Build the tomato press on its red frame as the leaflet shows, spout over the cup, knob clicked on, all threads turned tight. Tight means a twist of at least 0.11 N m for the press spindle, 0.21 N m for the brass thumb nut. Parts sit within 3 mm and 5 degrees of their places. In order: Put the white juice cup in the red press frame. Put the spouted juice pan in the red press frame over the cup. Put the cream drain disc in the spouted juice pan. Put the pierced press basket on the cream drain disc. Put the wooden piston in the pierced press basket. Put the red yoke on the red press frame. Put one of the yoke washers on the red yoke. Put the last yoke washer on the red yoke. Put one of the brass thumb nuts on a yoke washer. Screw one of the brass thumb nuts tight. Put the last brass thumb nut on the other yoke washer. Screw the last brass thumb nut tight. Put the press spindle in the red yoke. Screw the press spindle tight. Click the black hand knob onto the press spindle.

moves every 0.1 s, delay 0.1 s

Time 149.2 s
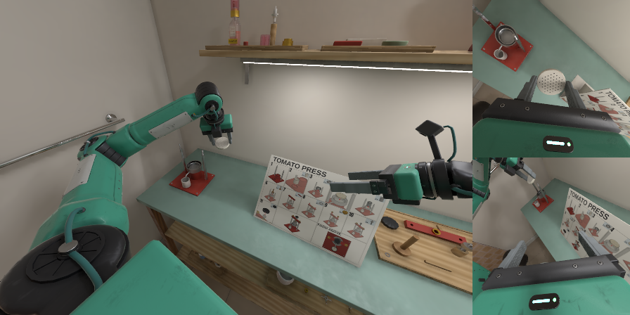C536 R566569322441558556578525557110e630609241 L481584392509592537600491498058e391568346

L447505514502511509500
L447508516501510509500
L448511517501509509500
L450515518501509508500
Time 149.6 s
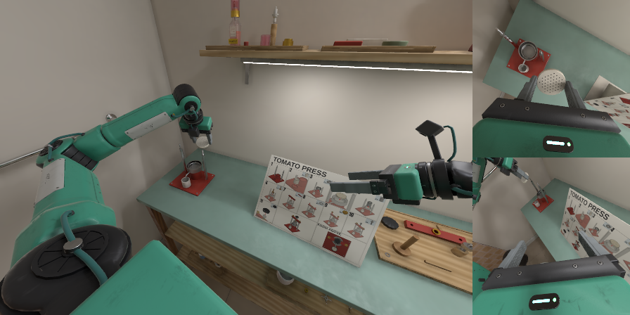C536 R566569322441558556578524557110e631609241 L459587399503592538598504482058e378564334

L452519519500509507500
L458526520496508506500
L466533521492507505500
L478540522488507504500
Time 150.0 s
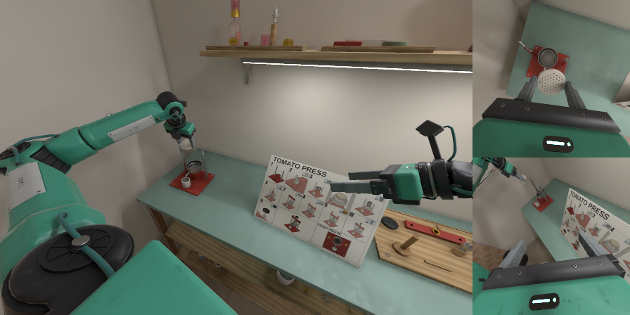C536 R566569322441558556578524557110e631609241 L440597408499594535594513470058e372562328

L488545521485506502500
L497548521483505500500
L503547520484504499500
L508547520486502499500e533523528
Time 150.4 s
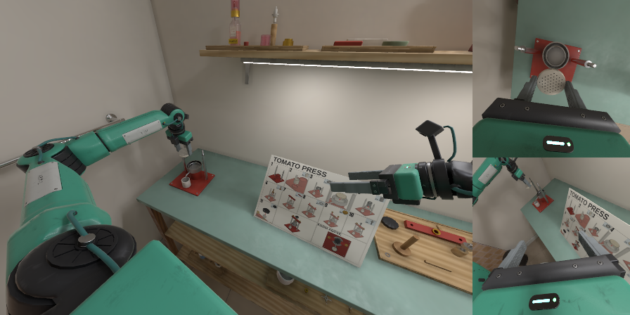C536 R566569322441558556578525557110e631609240 L435617418499599512591506459058e381570337

L509544519490501500500e533520526
L509535516495500500500
L507525512
L504514507
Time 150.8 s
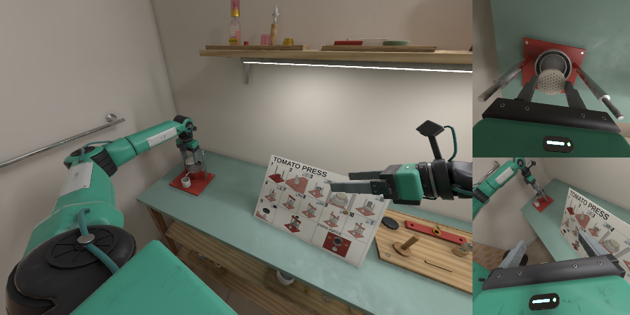C536 R566569322441558556578525557110e631609240 L438634425500600499591500458058e392576345

L502506502
L501501500
hold
hold
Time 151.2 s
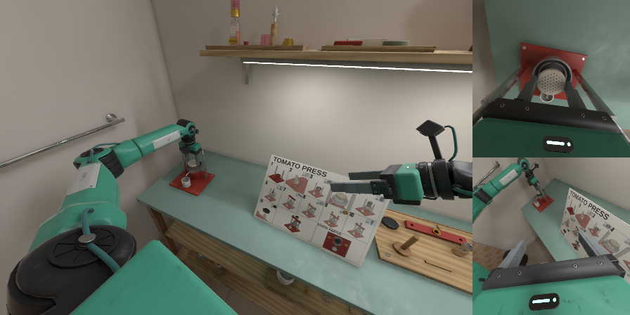C536 R566569322441558556578524557110e631609240 L439638427500600500591500458058e393577346

hold
hold
hold
hold
L500498499
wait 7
L501500499
L502502499
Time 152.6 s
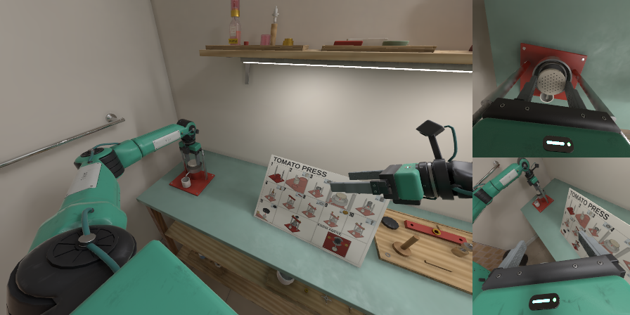C536 R566569322441558556578524557110e631609240 L439638427500600500591500458058e393577346

L502503499
L501503499
L500504499
L500504498
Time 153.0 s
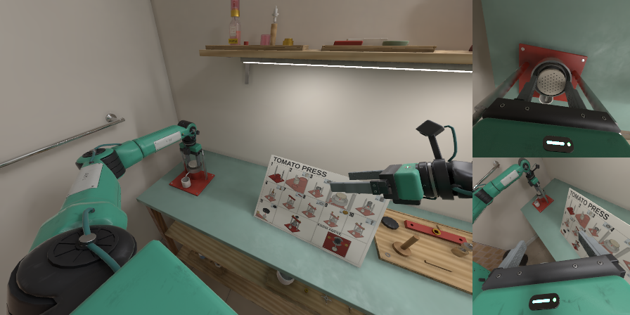C536 R566569322441558556578525557110e631609240 L440640428500600500591500458058e394578346

L500504498
L500503499
L500504499
L500503498
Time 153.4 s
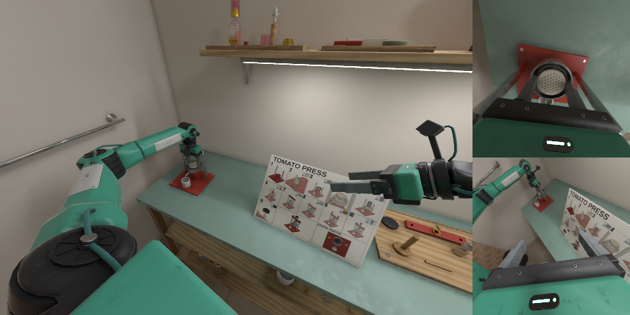C536 R566569322441558556578524557110e631609240 L440642428500600500591500458058e394579346

hold
hold
hold
L501498499500501500510
L501498499500501500503
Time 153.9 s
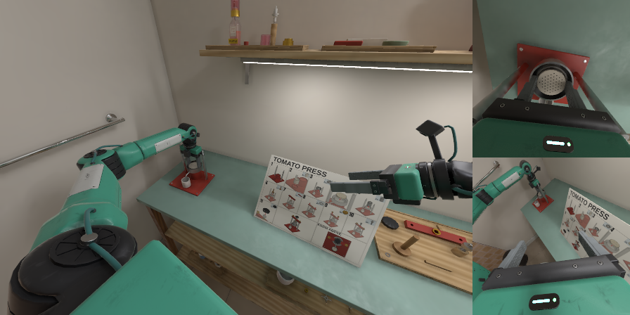C536 R566569322441558556578524557110e631609240 L440643427500600500591500458062e394579346

hold
hold
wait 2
L500498499500500500490
L500498499500500500490
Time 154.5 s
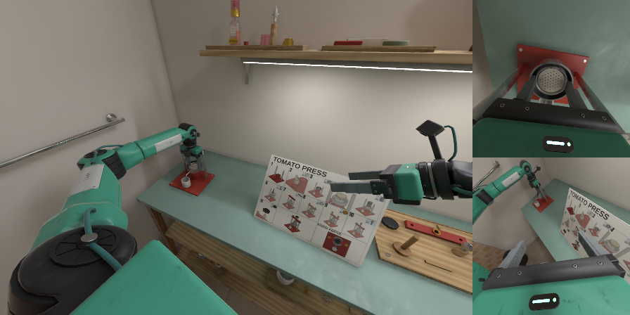C536 R566569322441558556578524557110e631609240 L440643428500600500590500457051e394579346

L500499499500499500504
hold
hold
hold
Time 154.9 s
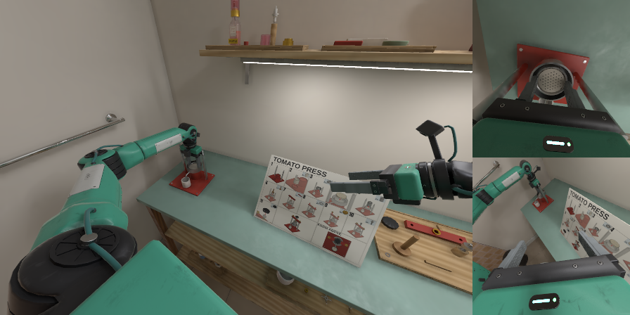C536 R566569322441558556578525557110e631609240 L440643428500600500591500458055e394579346

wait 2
L500488498
L500477497
L498472492
L497473484501501500500
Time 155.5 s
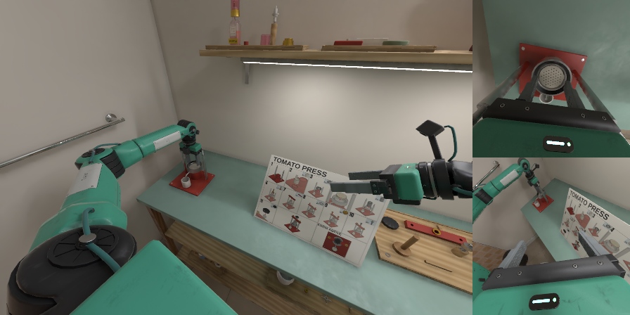C536 R566569322441558556578525557110e631609240 L439636426500600500591500458055e392577345

L495470473504501501500
L495467463508501501500
L498468457513501500500
L504471454516503500500
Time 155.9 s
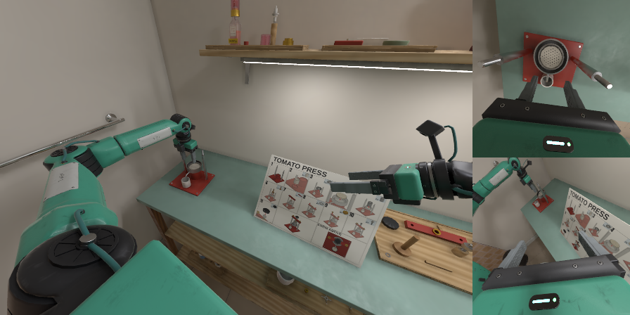C536 R566569322441558556578525557110e631609240 L438623413499599511590506457055e378568334

L511475453516504501500
L516478453515504501500
L522482454512505501500
L527486454509506501500
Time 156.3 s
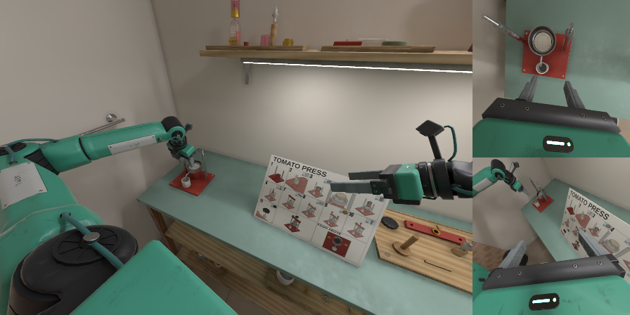C536 R566569322441558556578525557110e631609241 L444614394499594533587517454055e368558322

L531490455504506500500
L533493458500506499500
L529496467499505499500
L523498476499504500500
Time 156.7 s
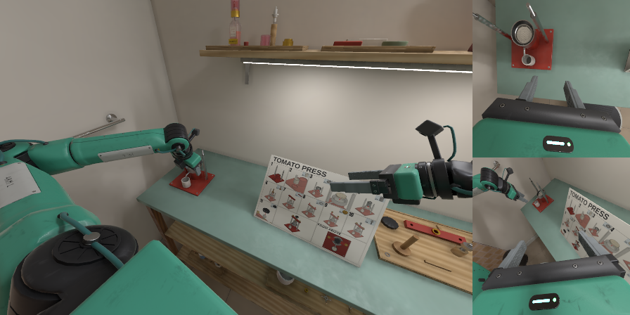C536 R566569322441558556578525557110e631609241 L456611378502593536583519447055e368559323

L514499486
L508499492500501499500
L503499496500501499500
hold
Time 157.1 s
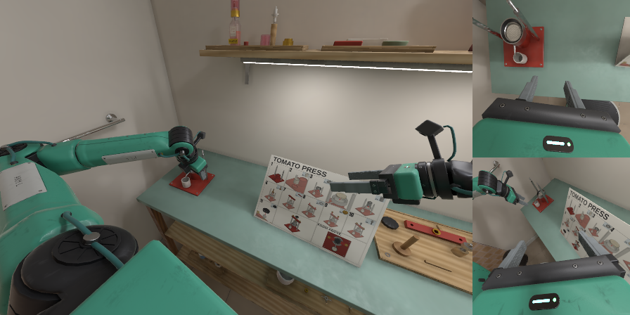C536 R566569322441558556578525557110e631609241 L460611374503593536582518445055e370560325

hold
hold
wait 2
B501497500
B503491500
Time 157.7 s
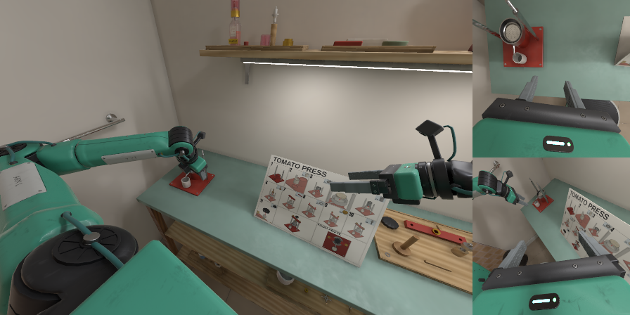C536 R566569322441558556578524557110e631609241 L460611374503593536582518445055e370560325

B505484500
B506478500
B508472500
B510466501
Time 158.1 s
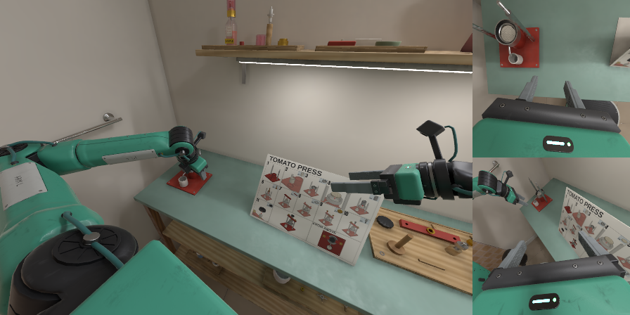C536 R567569322441558556578525557110e633609240 L461611374503593536582518445055e372560324

B512460501
B513455500
B514450500
B516445500
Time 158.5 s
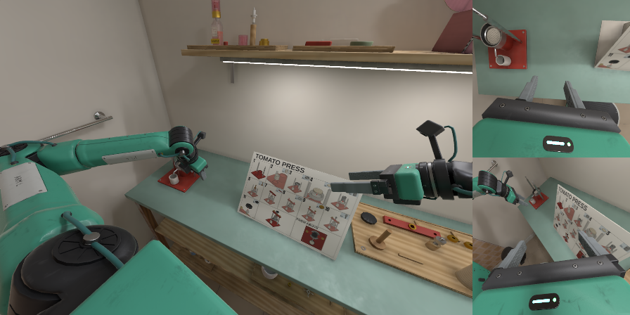C536 R567569322441558556578524557110e634609239 L461611374503593536582518445055e373560324

B517440500
B518437500
B519434501
B520432501
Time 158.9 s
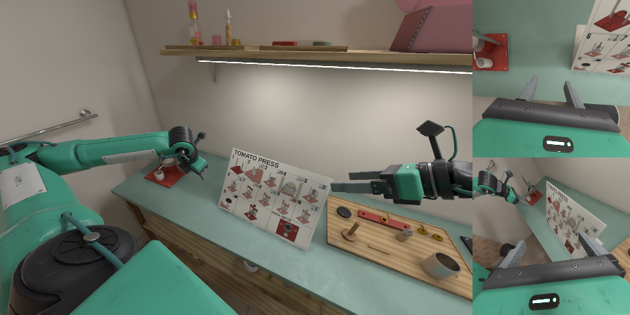C536 R567569322441558556578525557110e634609240 L461611374503593536582518445055e374560324

B521430500
B521429500
B521428501
B521427501
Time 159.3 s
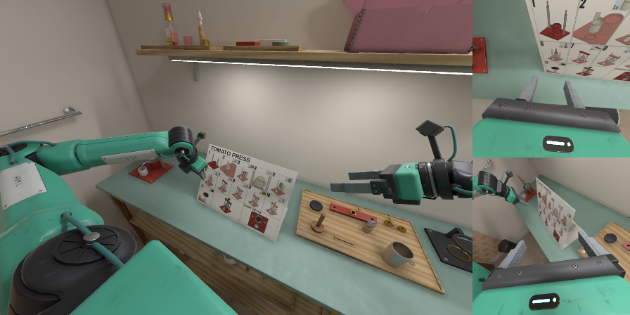C536 R566569322441558556578525557110e634609239 L460611374503593536582518445055e374560323

B521428500
B521429500
B520431500
B519433501
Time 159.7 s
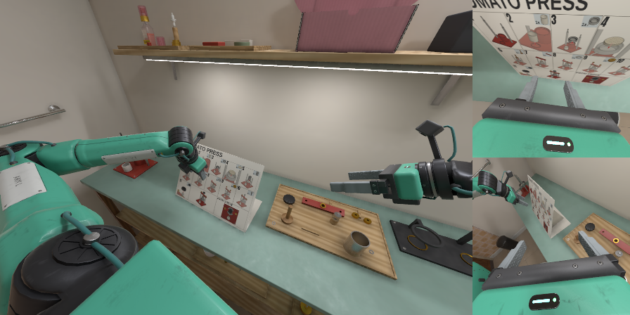C536 R566569322441558556578525557110e634609240 L460611374503593536582518445055e373560324

B519436500
B518439500
B516443500
B515448501
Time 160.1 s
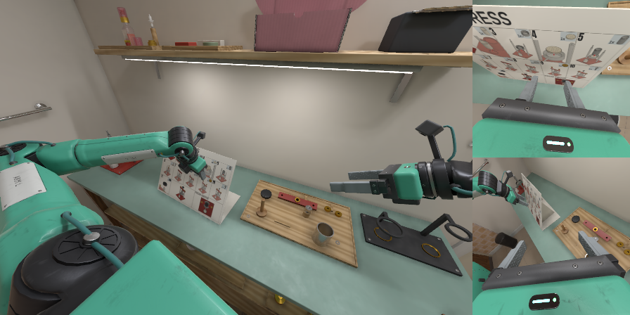C536 R566569322441558556578525557110e633609240 L460611374503593536582518445055e372560324

B514453500
B512458500
B511463500
B509469501
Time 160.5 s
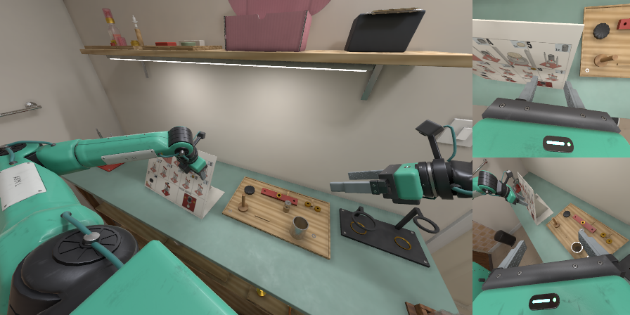C536 R566569322441558556578525557110e632609240 L460611374503593536582518445055e371560324

B507476500
B505482500
B504489500
B502495500
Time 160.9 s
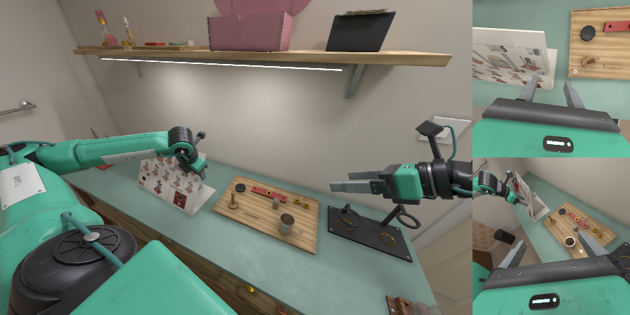C536 R566569322441558556578525557110e630609241 L460611374503593536582518445055e370560325

hold
hold
hold
hold
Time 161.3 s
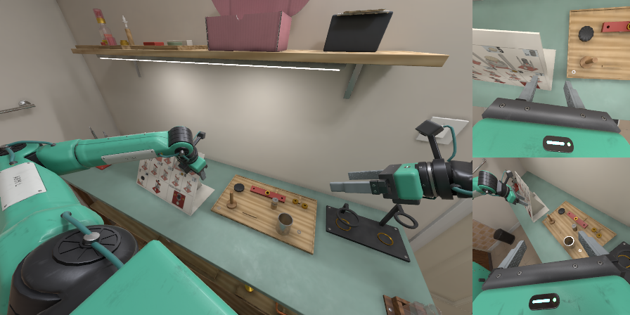C536 R566569322441558556578524557110e631609241 L460611374503593536582518445055e370560325

hold
L506499494500501500503
L512499488500502499505
L524500480500504499500
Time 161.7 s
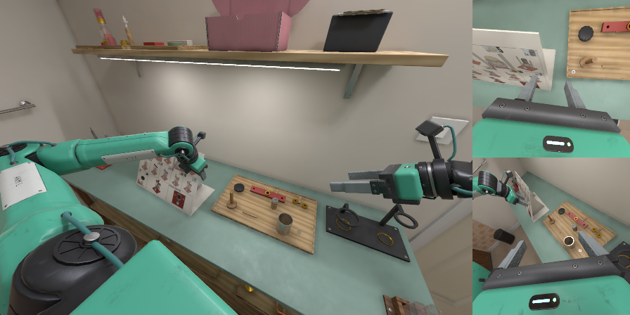C536 R566569322441558556578524557110e631609241 L462611372504593536581518444060e371561326

L535502474500506499504
L543504471500507498500
L547506471499507497504
L548508472499508497500
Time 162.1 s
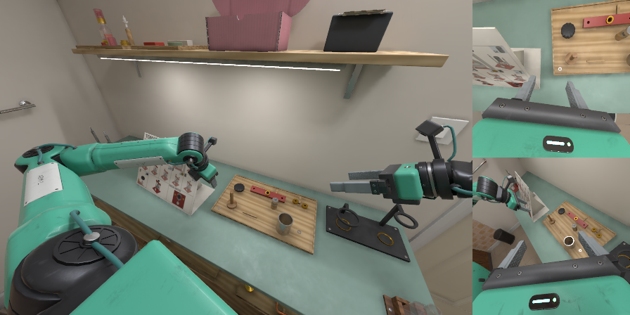C536 R566569322441558556578525557110e631609241 L477613362509593535577516438068e381571337

L549509473499508497503
L550510475498507497500e547529530
L551511477498507496500e549527526
L551513479497507496500e549526522
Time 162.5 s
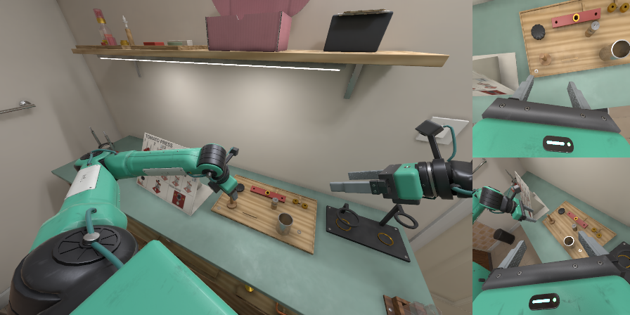C536 R566569322441558556578524557110e630609241 L498617352517593531570511429071e400583350

L551514480497506496500
L551515483497506496500
L551516484497505495503
L550518486498504495500
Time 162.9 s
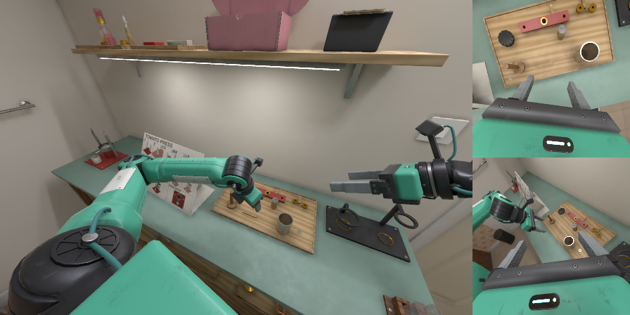C536 R566569322441558556578525557110e630608241 L519624344525594525564504423071e421594356

L550519489500503496500
L548521493
L545522497500501499500
L535520500
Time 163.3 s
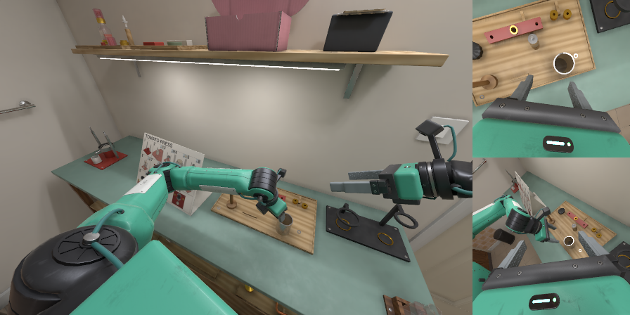C536 R566569322441558556578524557110e630608241 L540632340529593523561501421074e440603356

L523516502
L511509503
L505504502
hold
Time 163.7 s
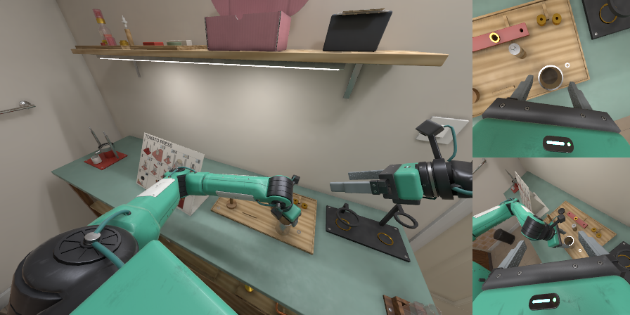C536 R566569322441558556578525557110e630608241 L549638341530593523561500421074e445606355

L500500500
hold
hold
hold
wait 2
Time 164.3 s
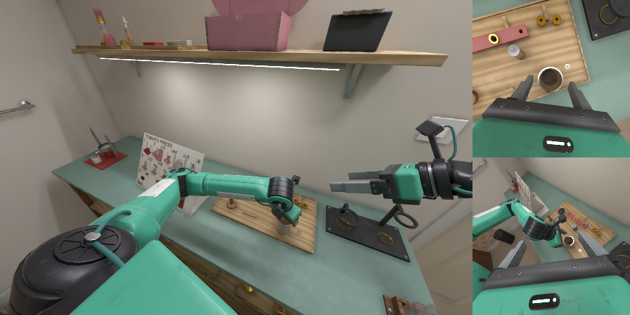C536 R566569322441558556578525557110e630609241 L549639342530593523561500421074e445606355

L499500500
hold
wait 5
L502504501
L504510502
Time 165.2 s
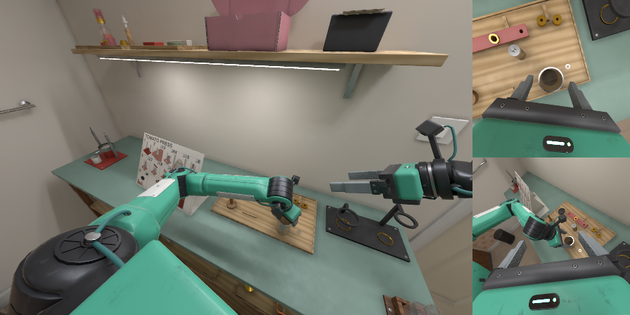C536 R566569322441558556578525557110e630609241 L549640342530593523561500421074e445606355

L504518502e500504498
L503521501
L501519500
L500514500500500499500
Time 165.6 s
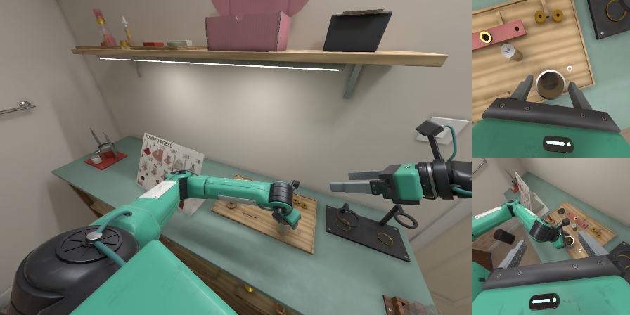C536 R566569322441558556578525557110e630609241 L551648343530593523561500421074e445608354

L499507500
L499503499
hold
hold
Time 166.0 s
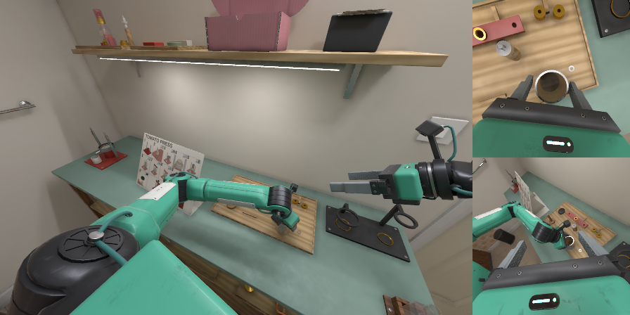C536 R566569322441558556578525557110e630609241 L551650343531592523561500421074e444609353

L500499499500500500475
hold
hold
hold
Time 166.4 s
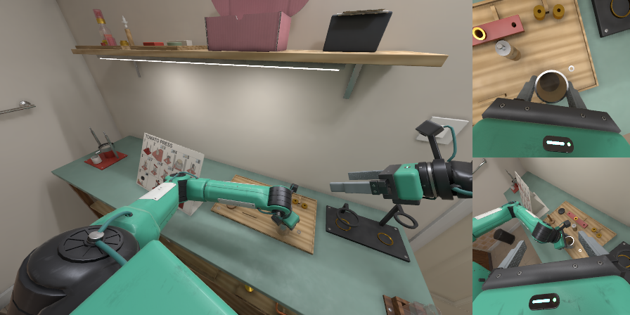C536 R566569322441558556578525557110e630609241 L551650343531592523561500421059e444610353

L499498499
L499493499
L500487499
L500479499
L499472499
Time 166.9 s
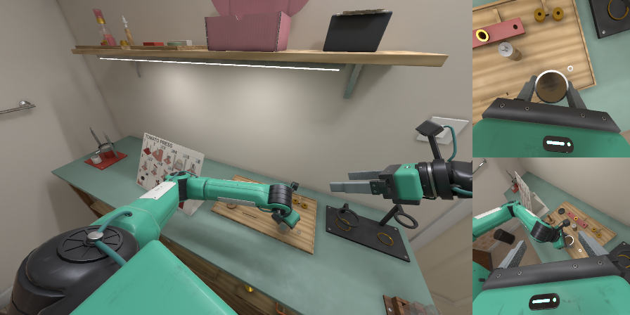C536 R566569322441558556578525557110e630609241 L551646343531592523561500421059e445608354

L498466500
L497462501
L494455503
L489449505500499500500
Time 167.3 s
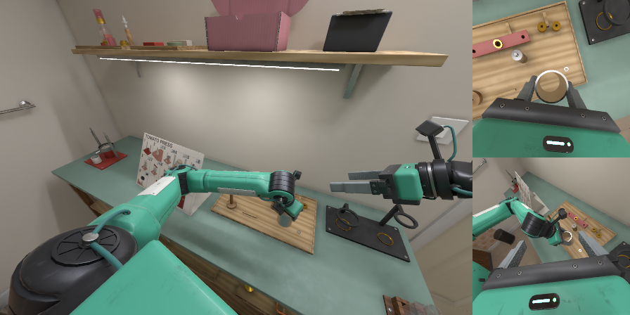C536 R566569322441558556578525557110e630609241 L549630344530592523561500421059e446601357

L483447508500498500500
L479449510500497500500
L475452513500496501500
L471455515500495501500e481472507
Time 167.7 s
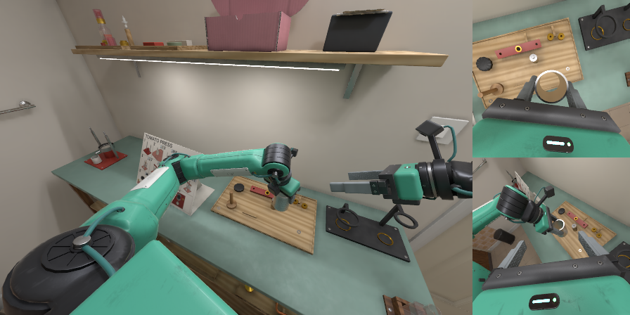C536 R566569322441558556578525557110e630609241 L541609348529593524564500423059e442591361

L467458517500494500500e471463506
L464461519500493500500e465464503
L462464521499493501500
L460468522499492501500e464474495
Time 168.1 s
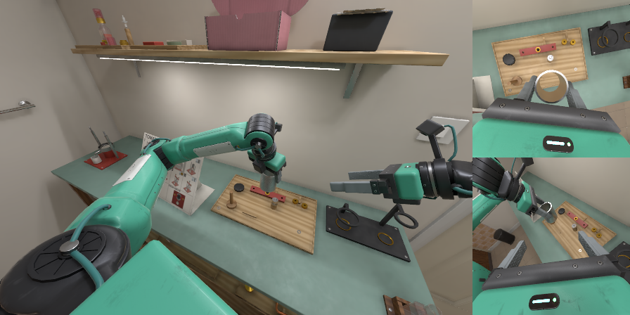C536 R566569322441558556578525557110e630608241 L527592357526593526571500429059e429577362

L458472523500492501500e459473492
L456475524500491500500e458479489
L455479525500491500500e459487486
L455482527500491500500
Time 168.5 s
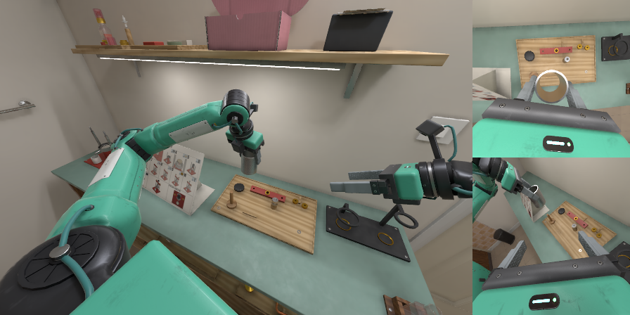C536 R566569322441558556578525557110e630608241 L508582367523593529579500439059e411568357

L455486527500491501500
L457491526500491501500
L465493521501493500500
L474496515501495500500
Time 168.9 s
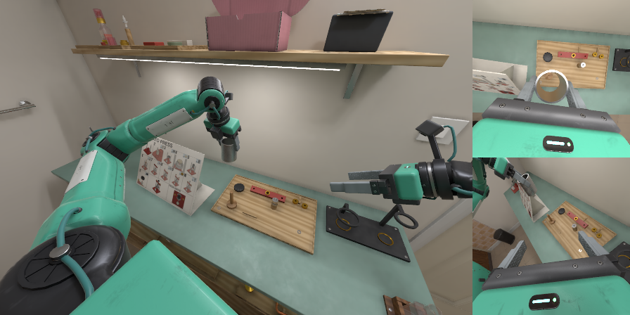C536 R566569322441558556578524557110e631609241 L491578379519593531586500449059e397566350

L485497508
L493498504500498501500
hold
hold
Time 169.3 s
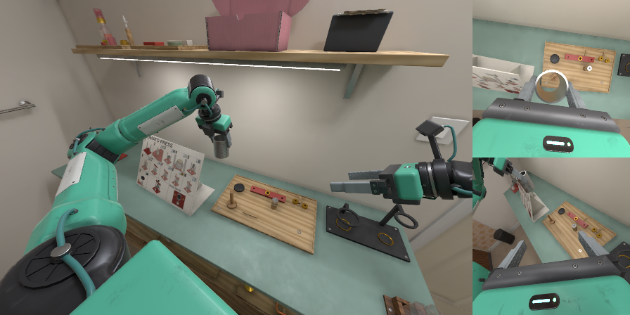C536 R566569322441558556578525557110e630609241 L486578382517593532588500452059e394565348

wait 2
L500498498
hold
L501498497
hold
L501498498
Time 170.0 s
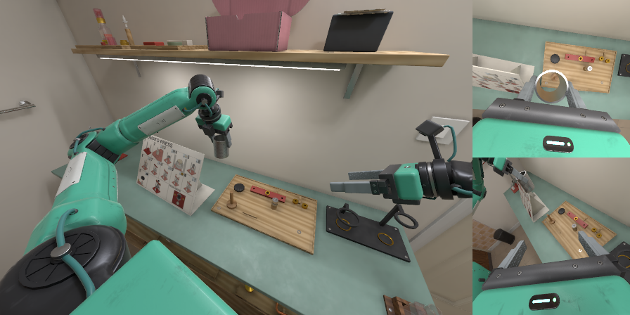C536 R566569322441558556578525557110e630609241 L487578381517593532588500452059e394565348

hold
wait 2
B499503500
B498509500
B496515500
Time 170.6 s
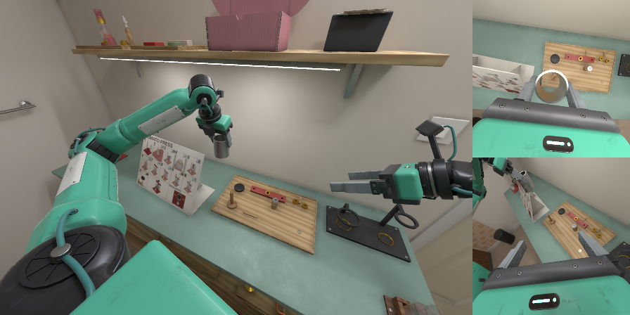C536 R566569322441558556578525557110e630609241 L486578381517593532588501452059e393565349

L497499499500500499500 B494521500
B492528500
B490534500
B489540500
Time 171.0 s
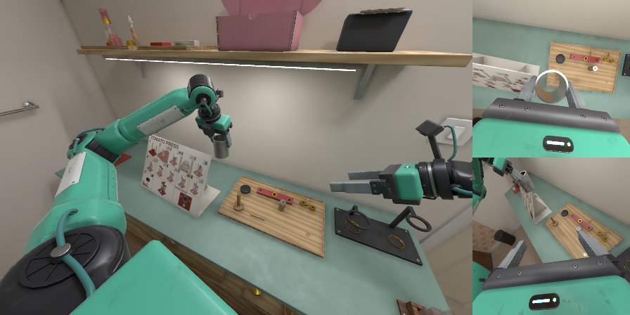C536 R566569322441558556578525557110e630609241 L486578381517593532588500452059e393565348

B487545500
B486550500
B485554500
B484558500
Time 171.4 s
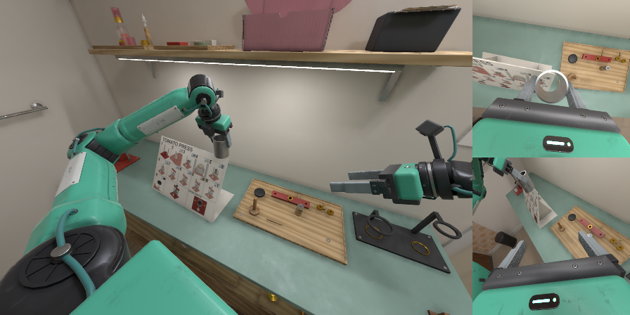C536 R566569322441558556578525557110e630609241 L487578381517593532588500452059e393565348

B482562500
B481565500
B481568500
B480570500
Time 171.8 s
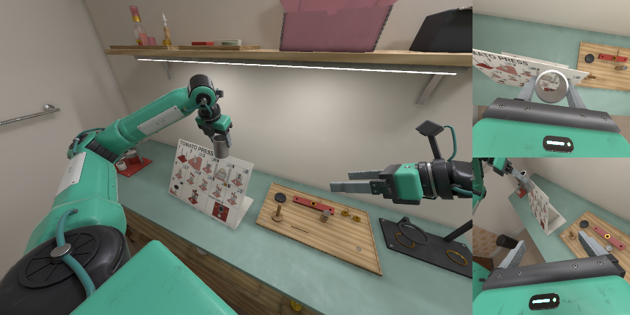C536 R566569322441558556578525557110e630609241 L487578381517593532588500452059e393565348

B480572500
B480573500
B480573500
B479572500
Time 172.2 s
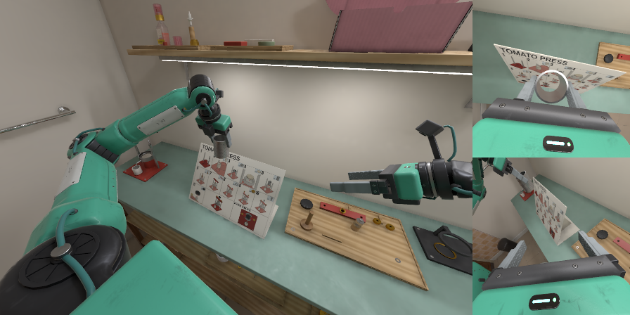C536 R566569322441558556578524557110e631609241 L487578381518593532588500452059e394565348

B479571500
L501498498 B480570500
B481568500
B482566500
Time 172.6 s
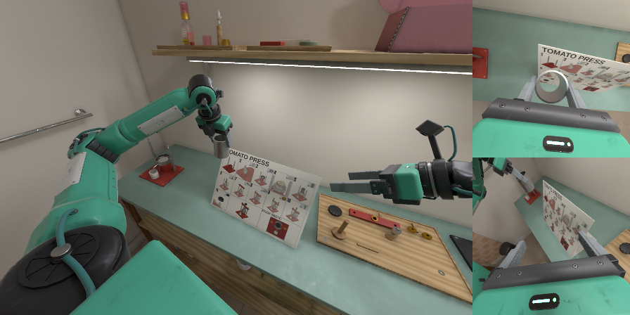C536 R566569322441558556578524557110e631609241 L487578381518593532588500452059e394565348

B482563500
B483559500
B484554500
B486550500
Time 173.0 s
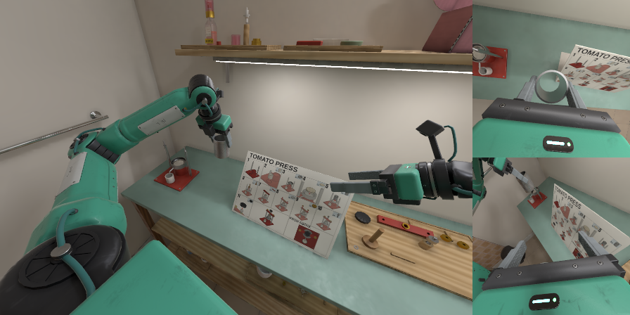C536 R566569322441558556578524557110e631609240 L487578381518593532588500452059e395565348

B487545500
B489540500
B491535500
B492529500
